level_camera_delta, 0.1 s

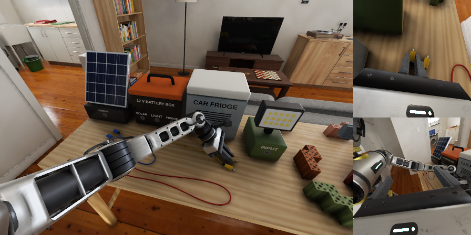R 220 138 87, -94 7 35, 35 5 94, 110. L 209 475 347, 69 67 -26, -35 0 -94, 13. Base. Camera 492, 0 62 78, 100 0 0

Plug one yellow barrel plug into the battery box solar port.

L498480500500499500487 B500500500
